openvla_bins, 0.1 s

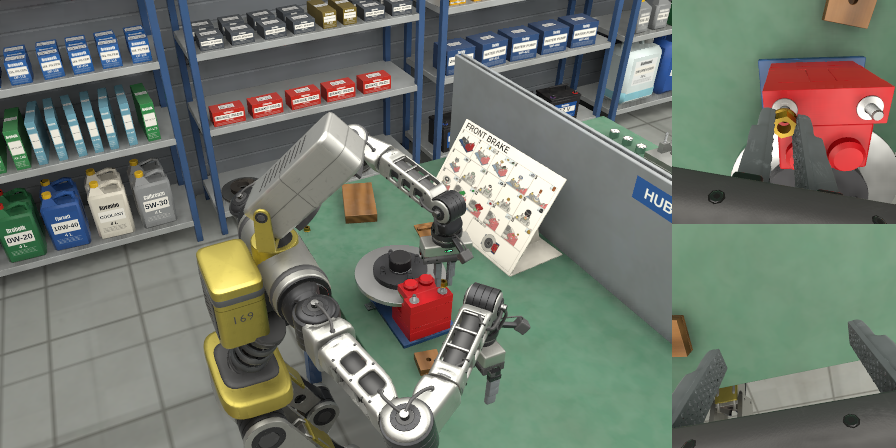R 283 314 1292, 5 82 57, 38 52 -77, 100. L 254 133 1498, 5 81 58, -99 12 -8, 16. Base. Camera 1149, -5 -81 -58

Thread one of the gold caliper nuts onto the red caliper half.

128 128 128 128 128 128 231 128 128 128 128 128 128 0 128 128 128
